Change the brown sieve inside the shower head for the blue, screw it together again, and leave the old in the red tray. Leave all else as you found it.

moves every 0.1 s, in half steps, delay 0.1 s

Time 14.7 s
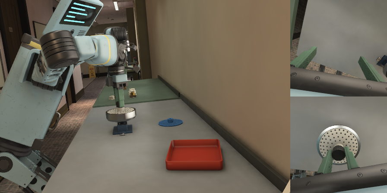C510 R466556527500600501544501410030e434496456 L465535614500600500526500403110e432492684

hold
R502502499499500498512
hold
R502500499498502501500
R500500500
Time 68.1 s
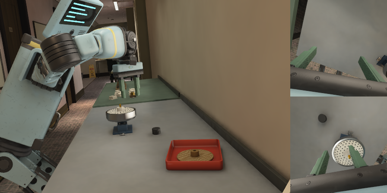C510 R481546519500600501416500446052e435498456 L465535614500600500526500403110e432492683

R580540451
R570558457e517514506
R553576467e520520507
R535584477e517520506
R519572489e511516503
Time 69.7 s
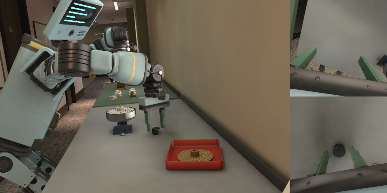C510 R502579508500600500416500446052e443504459 L465535614500600500526500403110e432492683

hold
R500502500
hold
hold
R500500500498500501460
R500500500498500501460
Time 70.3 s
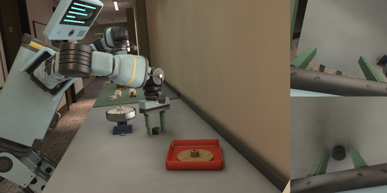C510 R502581508500600500416500446050e443505459 L465535614500600500526500403110e432492683

R500500500500500500460
R500500500500500500469
R500498500500498500500
R500482500500484500500
R498462501500466500500
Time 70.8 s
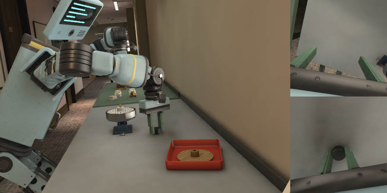C510 R502581508500600500417500444031e444505460 L465535614500600500526500403110e432492683

R496434505501452502500
R489414509501444502500
R476408514500440500500
R464410521500440500500
R446422531501440502500
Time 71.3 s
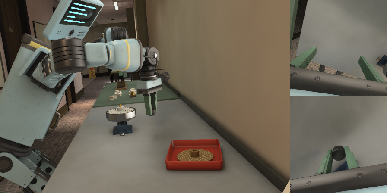C510 R498560510501600500454500411031e440501458 L465535614500600500526500403110e432492683

R432438542501440502500e486500492
R421460548501440502500
R415478549501440502500
R417494548501440502500
R425506546500442500500
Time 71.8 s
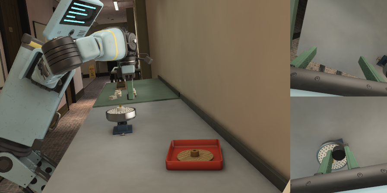C510 R477548521501600500510500400031e435501455 L465535614500600500526500403110e432492683

R446516534501448502500
R469522518501460502500
R486516508501478502500
R497506502
hold
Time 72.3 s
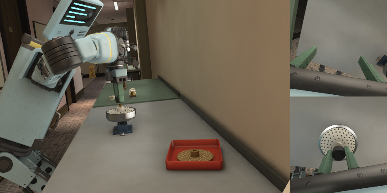C510 R466551527500600500545500410031e435500455 L465535614500600500526500403110e432492683

R500500500500500500500
hold
R501502502
R499504503
R499510503
R500516500
R500520500
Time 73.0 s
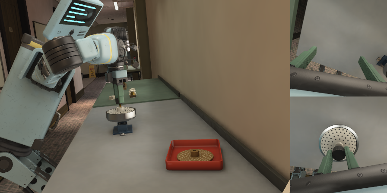C510 R466553528500600500545500411031e436500456 L465535614500600500526500403110e432492683

R500520500
hold
R498506501
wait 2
R498506501500530500500
R498506501500562500500
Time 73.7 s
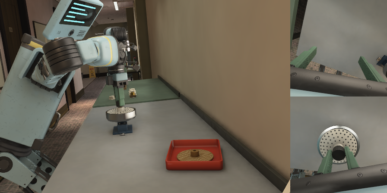C510 R466555528500600500545500410031e436501456 L465535614500600500526500403110e432492683

R498506501500586500500
R498506501500602500500e502504499
R498506501502608499500
R499506503502608499500
R499506503502610499500
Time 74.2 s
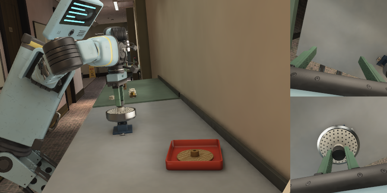C510 R466555528500600500466500406031e436501456 L465535614500600500526500403110e432492683

R498506504502610499500
R498506504501610497500
R499506503501610497500
R500506504501608497500
R500506504501608497500e501498502
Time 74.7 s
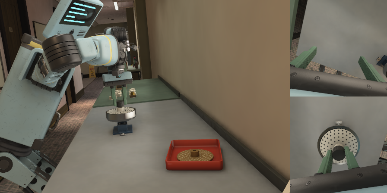C510 R466555527500600500402500481031e435498456 L465535614500600500526500403110e432492683

R500506504501610497500
R500506504501610497500
R500506504501608497500
R500506504501608497500
R502506503501610497500e500500500
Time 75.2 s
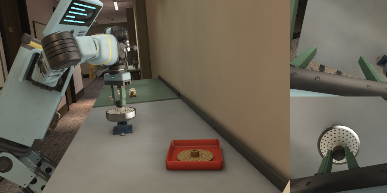C510 R466555527499600500432500573031e435497456 L465535614500600500526500403110e432492683

R502506503501610497500
R502506503501610497500
R502506503499610498500
R502506503499610498500
R502506503499608498500
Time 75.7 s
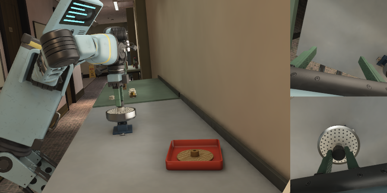C510 R466556528499600500528500596031e434495457 L464535614500600500526500403110e432492683

R501506502499608498500e500492504
R501506502499608498500
R501506502499594498500
R501506502499574498500
R501506502500544500500
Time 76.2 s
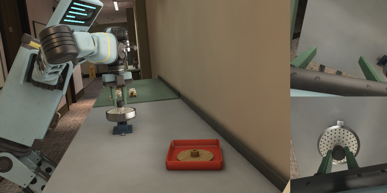C510 R466556528500600500595500530031e433492457 L465535614500600500526500403110e432492684

hold
hold
R501506502500502500511
hold
hold
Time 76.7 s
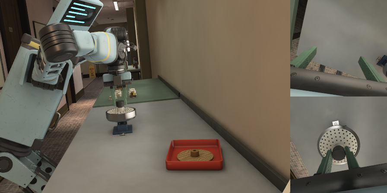C510 R466556528500600500599500511039e433491458 L465535614500600500526500403110e432492684

hold
R500500500500494500500
R500500500500470500500
R500500500500440500500e502512496
R500500500500416500500
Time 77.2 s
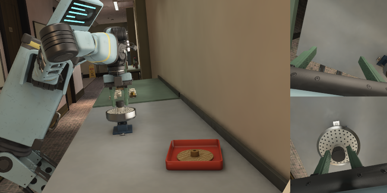C510 R466556528500600500598500521042e434491458 L465535614500600500526500403110e432492683

R500500500500400500500
R500500500500394500500
R500500500500392500500e502514496
R500500500498392501500
R500500500498392501500
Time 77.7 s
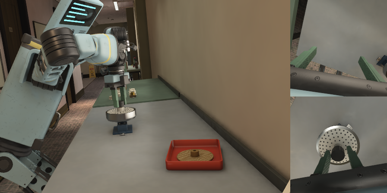C510 R466556528500600500542500591042e434495457 L465535614500600500526500403110e432492683

R500498500500392500500
R499500498500392500500e502518496
R499500498500392500500
R500500500498392501500
R500500500498392501500
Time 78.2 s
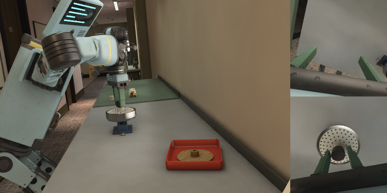C510 R466556528500600500444500583042e435498456 L465535614500600500526500403110e432492683

R500500500500392500500
R500500500501394502500
R500500500498394501500e504508500
R500500500498392501500
R500500500500392500500
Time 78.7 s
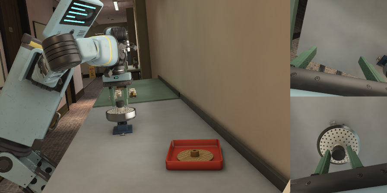C510 R466556528500600500400500496042e435499456 L465535614500600500526500403110e432492683

R500498500500392500500
R500498500500392500500
R500500500500392500500
R500500500498392501500e504510500
R500500500498392501500
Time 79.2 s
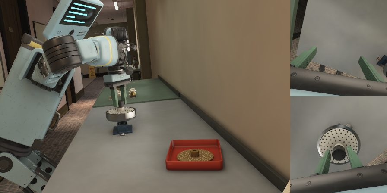C510 R466556528500600500452500412042e435500456 L465535614500600500526500403110e432492683

R500500500501396502500
R500500500500408500500
R500500500500426500500
R500500500500458500500
R500500500500486500500
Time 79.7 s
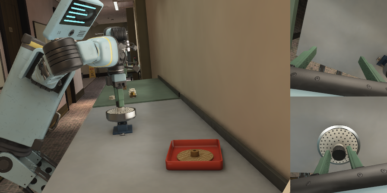C510 R466556528500600500539500408042e436501456 L465535614500600500526500403110e432492683

hold
hold
R500500500500500500460
R500500500500500500460
R500500500500502500460
R501500502500500500469
